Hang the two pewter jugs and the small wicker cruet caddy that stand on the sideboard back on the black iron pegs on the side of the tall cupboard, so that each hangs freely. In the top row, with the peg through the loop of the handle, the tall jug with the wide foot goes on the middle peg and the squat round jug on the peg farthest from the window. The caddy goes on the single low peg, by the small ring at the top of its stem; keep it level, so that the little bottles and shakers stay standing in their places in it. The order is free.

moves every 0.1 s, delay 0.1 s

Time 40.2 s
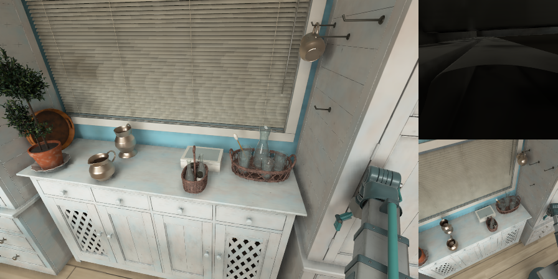C529 R626652358500600500598500480096e612601338 E511528

hold
B500502500
B500508499
B500516497
B500525496
B500534494
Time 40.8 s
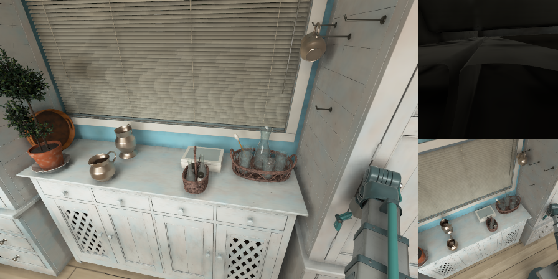C529 R626652358500600500598500480096e611601339 E511528

B499541493
B499548492
B499554492
B498560490
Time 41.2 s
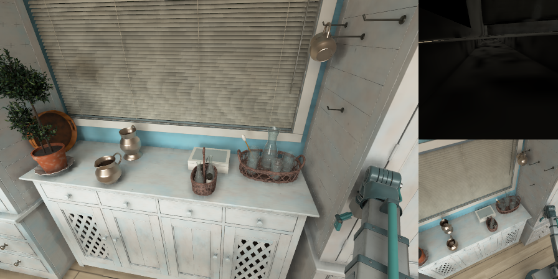C529 R625652358500600500598500480096e609601339 E511528

B498565489
B497568489
B496571488
B496574488
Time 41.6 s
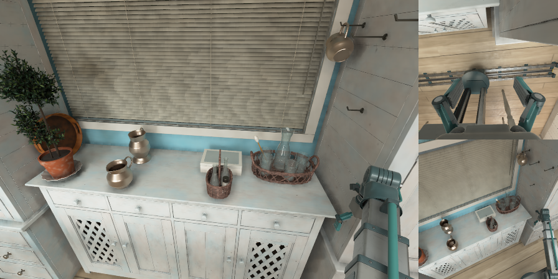C529 R626652358500600500598500480096e612601338 E511528

B495575488
B494575488
B494574487
B494572488
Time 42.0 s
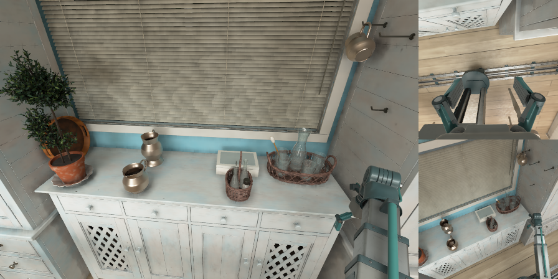C529 R626652358500600500598500480096e612601339 E511528

B493569489
B492565489
B493561489
B493556491
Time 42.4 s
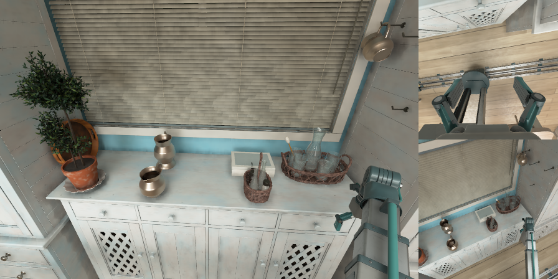C529 R626652358500600500598500480096e610601339 E511528

B493550492
B494542493
B495535494
B496527496
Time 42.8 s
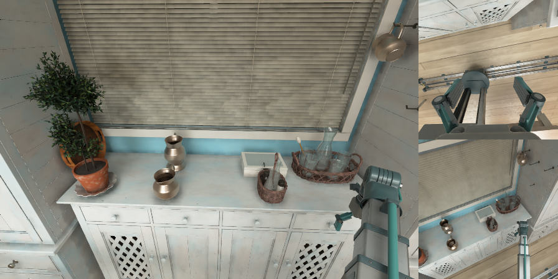C529 R626651358500600500598500480096e612601339 E511528

B497519497
B498511498
hold
hold
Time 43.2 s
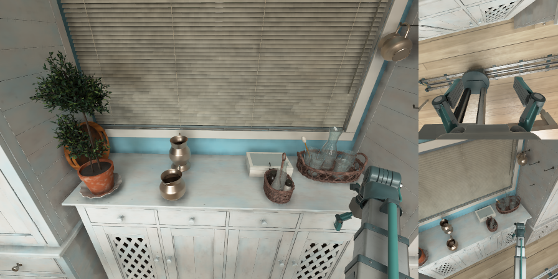C529 R626652358500600500598500480096e612601338 E511528

hold
R500499500
R500494500e500494500
R500487500e500487500
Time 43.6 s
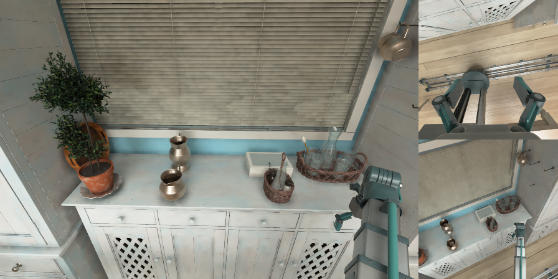C529 R626651358500600500598500480096e612601338 E511528

R500478500e500478500
R500471500e500471500
R500466500e499466500
R500468500e500468500
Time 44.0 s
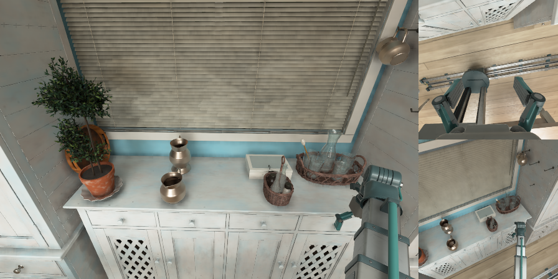C529 R626651358500600500598500480096e612601338 E511528

R500469500e500469500
R500471500e500471500
R500474500e500474500
R500476500e500476500
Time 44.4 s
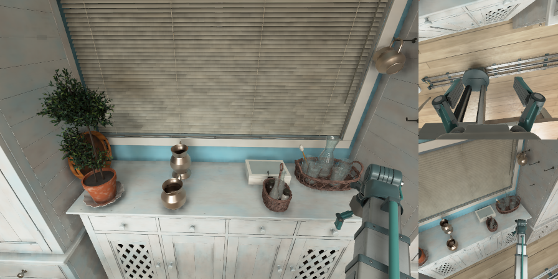C529 R626650358500600500598500480096e612599339 E511528

R500478500e500478500
R500479500e500478500
R500476500e500476500
R500476500e500476500
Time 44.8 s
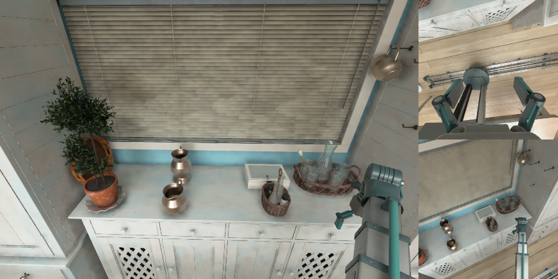C529 R626650358500600500598500480096e612599339 E511528

R500479500e499478500
R500487500e500486500
hold
R500499500
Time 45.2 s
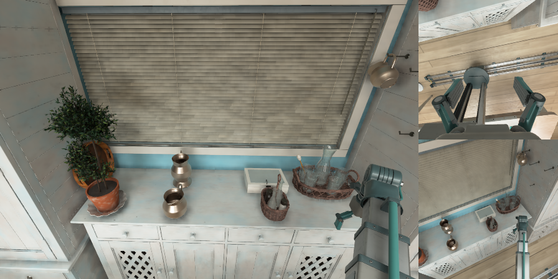C529 R626651358500600500598500480096e612601339 E511528

hold
hold
E496501
E479504
E457508
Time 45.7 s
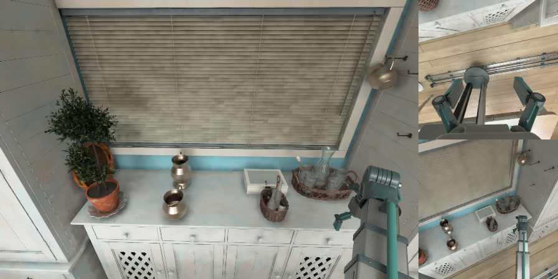C529 R623652361500600500598500482096e610601341 E510529

E442511
E449509
hold
hold
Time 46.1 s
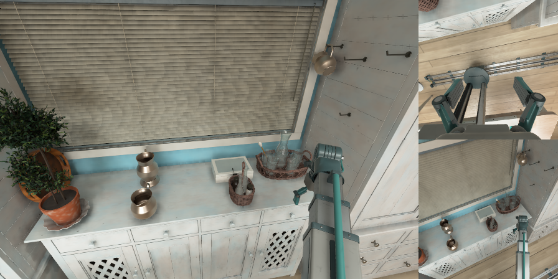C531 R595651382500600500600500501096e586600360 E499531

hold
hold
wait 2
R499500501500501500466
R493499506500503498500
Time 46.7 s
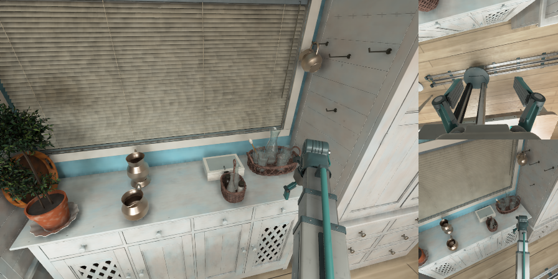C531 R590651385500600500600500504096e582600363 E497531

R484498513501507496500
R471495524502513494500
R461492532503518492500
R454487538504522490500
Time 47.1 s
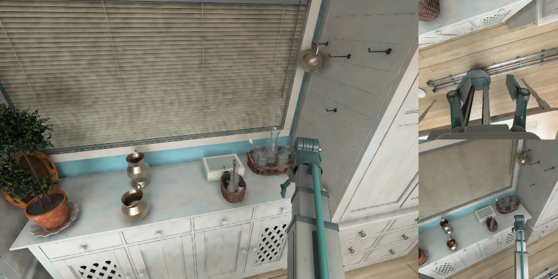C531 R584650390505600501600495495064e576600365 E497531

R452481540505524489500
R452475541507525488500
R453470540508526488500
R453468539510526488500
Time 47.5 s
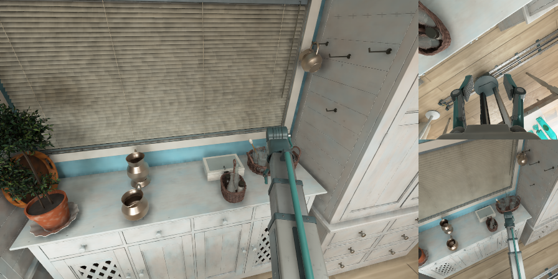C531 R567642405521598504591482464062e553594379 E497531

R454467539511527488500
R455470538513528488500
R455474538514529488500
R456481537515529488500
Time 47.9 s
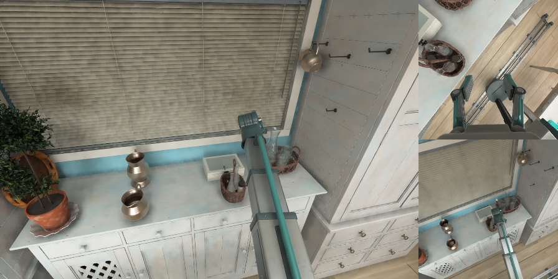C531 R554633417534594507575478438062e537588387 E497531

R456488537516528489500
R455500537518527489500
R455511538519526489500
R456522537519524489500
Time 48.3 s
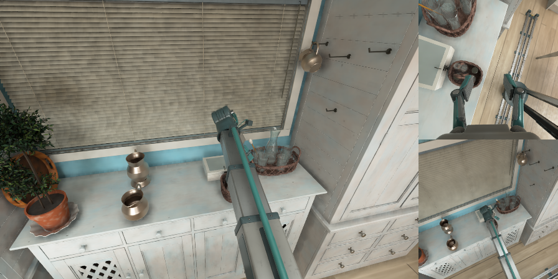C531 R537630431551585511544485412062e512589401 E497531

R460528534517521491500
R468527527514516493500
R477522519510511496500
R487513511506506498500
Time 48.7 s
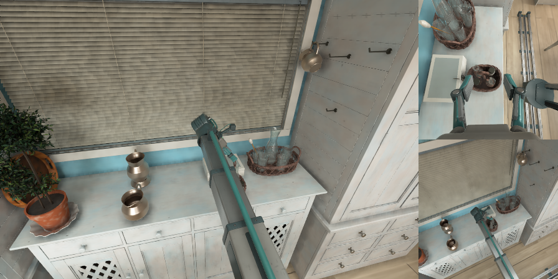C531 R526638440561578513525496403062e499597408 E497531

R494506505
hold
hold
R500500499500500500500
hold
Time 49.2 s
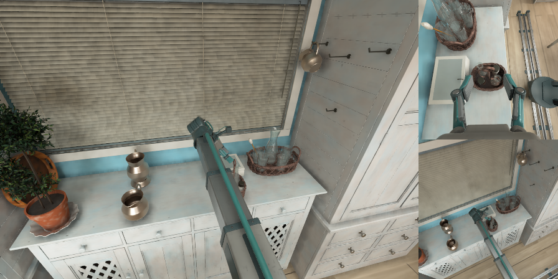C531 R524640442563577513521500402062e495601411 E497531

R503504500
R508512502
R514520504
R520527505
R521527505501500500486
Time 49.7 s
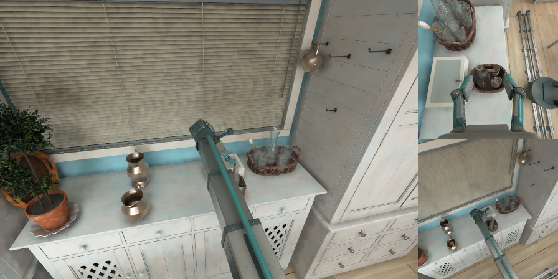C531 R528645443563577513521500402062e498606411 E497531

R520526504
R515519503
R509511502
hold
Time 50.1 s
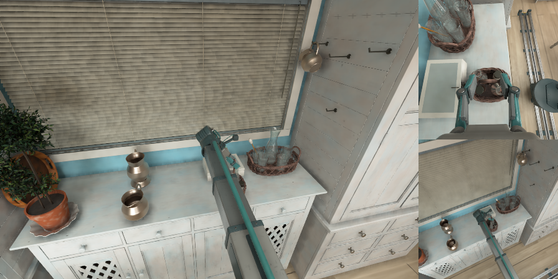C531 R533652444563577514521501402048e502611412 E497531

hold
R500500500500500500460
R500500500500500500460
R500499500500500500460
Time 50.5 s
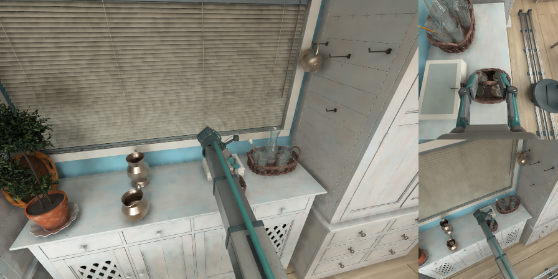C531 R533653444563577514521501402033e503612412 E497531

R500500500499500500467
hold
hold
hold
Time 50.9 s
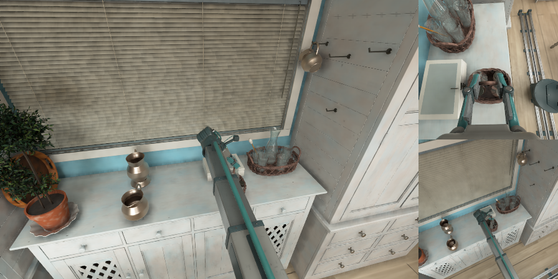C531 R533653444563577514521500402033e503612412 E497531

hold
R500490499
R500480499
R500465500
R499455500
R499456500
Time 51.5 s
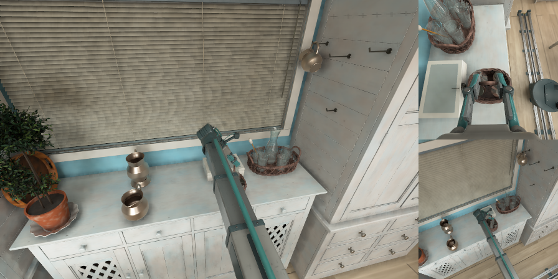C531 R533648444563577513521499402034e503608412 E497531

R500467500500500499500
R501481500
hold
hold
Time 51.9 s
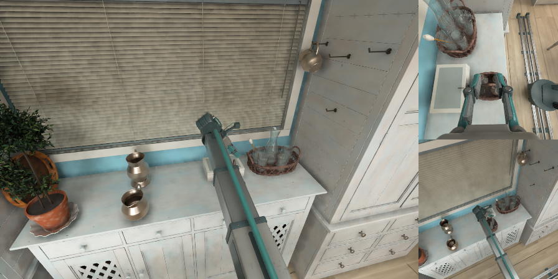C531 R533635444563576513521500402020e503597413 E497531

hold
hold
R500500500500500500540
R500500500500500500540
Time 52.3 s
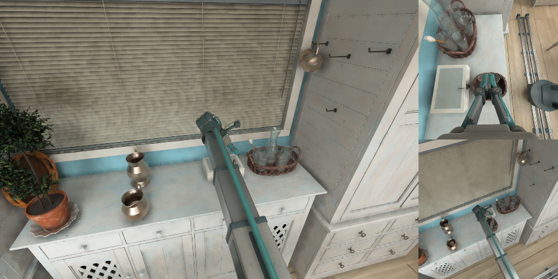C531 R533635444563576513521500402000e503597413 E497531

R500500500500500500540
R500500500500500500540
R500500500500500500540
R500500500500500500540
